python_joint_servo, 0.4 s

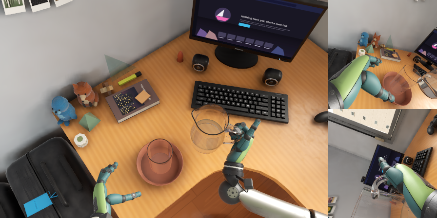R joints 9 7 -59 93 87 78 16, 492 -16 224, 89 30 35, 33 -94 -5, 0, tips 64 96 79, 21 42 63, 5 44 57, -12 44 56, -29 44 56. L joints -55 59 15 123 -18 -5 139, 378 336 150, 44 -72 -53, -85 -53 1, 96, tips 15 12 123, 21 -106 124, 4 -106 126, -13 -107 122, -29 -105 102. Camera 177 246 981, 45 -7 -89, -17 -99 -1
right.servo_j([0.152, 0.127, -1.022, 1.631, 1.512, 1.369, 0.284])
right.gripper.move(0.000)
right.move_thumb(0.064, 0.096, 0.079)
right.move_index(0.021, 0.042, 0.063)
right.move_middle(0.005, 0.044, 0.057)
right.move_ring(-0.012, 0.044, 0.056)
right.move_little(-0.029, 0.044, 0.056)
left.servo_j([-0.959, 1.026, 0.267, 2.143, -0.322, -0.095, 2.429])
left.gripper.move(0.096)
left.move_thumb(0.015, 0.012, 0.123)
left.move_index(0.021, -0.106, 0.124)
left.move_middle(0.004, -0.106, 0.126)
left.move_ring(-0.013, -0.107, 0.122)
left.move_little(-0.029, -0.105, 0.102)

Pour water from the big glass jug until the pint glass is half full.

right.servo_j([0.188, 0.321, -1.011, 1.826, 1.700, 1.132, 0.263])
right.move_index(0.023, 0.045, 0.059)
right.move_middle(0.005, 0.047, 0.055)
right.move_ring(-0.012, 0.046, 0.054)
left.servo_j([-0.961, 1.024, 0.269, 2.143, -0.323, -0.094, 2.428])
left.move_thumb(0.015, 0.013, 0.123)
left.move_ring(-0.012, -0.107, 0.122)
